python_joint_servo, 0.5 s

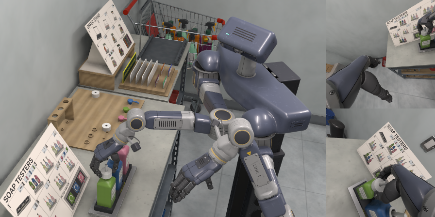R joints -74 88 89 87 -77 -55 -17, 545 23 191, 0 0 -100, 100 3 0, 35, tips 15 20 124, 24 70 125, 6 71 125, -9 41 57, -21 41 52. L joints 79 82 -30 116 87 -116 26, 349 351 381, 0 0 -100, -100 0 0, 96, tips 15 12 123, 21 -106 124, 4 -106 125, -13 -107 122, -28 -104 102. Torso joints 634. Base. Camera 745 1159 1286, -27 -77 -57, -95 29 6
right.servo_j([-1.300, 1.532, 1.547, 1.512, -1.350, -0.969, -0.292])
right.gripper.move(0.035)
right.move_thumb(0.015, 0.020, 0.124)
right.move_index(0.024, 0.070, 0.125)
right.move_middle(0.006, 0.071, 0.125)
right.move_ring(-0.009, 0.041, 0.057)
right.move_little(-0.021, 0.041, 0.052)
left.servo_j([1.375, 1.423, -0.522, 2.020, 1.519, -2.028, 0.457])
left.gripper.move(0.096)
left.move_thumb(0.015, 0.012, 0.123)
left.move_index(0.021, -0.106, 0.124)
left.move_middle(0.004, -0.106, 0.125)
left.move_ring(-0.013, -0.107, 0.122)
left.move_little(-0.028, -0.104, 0.102)
torso.move(0.634)
base.move(0.000, 0.000, 0.000)

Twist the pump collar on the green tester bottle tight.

right.servo_j([-1.234, 1.429, 1.368, 1.130, -1.890, -1.322, 0.999])
right.gripper.move(0.020)
right.move_thumb(0.019, 0.038, 0.120)
right.move_index(0.023, 0.062, 0.124)
right.move_middle(0.006, 0.064, 0.123)
right.move_ring(-0.010, 0.043, 0.055)
right.move_little(-0.021, 0.042, 0.051)
left.servo_j([1.375, 1.421, -0.523, 2.021, 1.518, -2.027, 0.457])
